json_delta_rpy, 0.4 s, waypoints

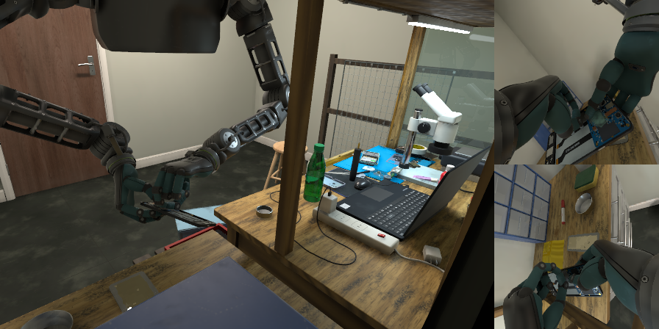R 363 -125 169, 70 69 -21, 40 -62 -68, 0, tips 20 42 123, 21 56 126, 4 52 125, -11 47 119. L 401 -128 184, 41 -51 -76, -36 67 -65, 0, tips 18 -41 106, 19 -52 108, 7 -45 63, -10 -43 56. Base. Camera 937 -266 516, -79 48 -39, 51 86 4

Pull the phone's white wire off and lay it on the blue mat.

{"right": {"position": {"x": 0.2, "y": 0.0, "z": 0.0}, "rotation": {"roll": 0.1, "pitch": 0.1, "yaw": -0.1}, "thumb": {"thumb_x": -8.2, "thumb_y": 36.4, "thumb_z": -22.3}, "index": {"index_x": -1.7, "index_y": -29.5, "index_z": -16.8}, "middle": {"middle_x": 1.1, "middle_y": -10.5, "middle_z": -5.8}, "ring": {"ring_x": 0.3, "ring_y": -5.0, "ring_z": -3.0}}, "left": {"position": {"x": -1.1, "y": 1.5, "z": 0.5}, "rotation": {"roll": -0.1, "pitch": -0.4, "yaw": 0.3}, "grip": 0.01, "thumb": {"thumb_x": 0.0, "thumb_y": -5.0, "thumb_z": -2.4}, "index": {"index_x": 1.0, "index_y": 4.5, "index_z": -2.4}, "middle": {"middle_x": 0.0, "middle_y": 0.7, "middle_z": 2.7}, "ring": {"ring_x": 0.0, "ring_y": 0.3, "ring_z": 1.8}}}
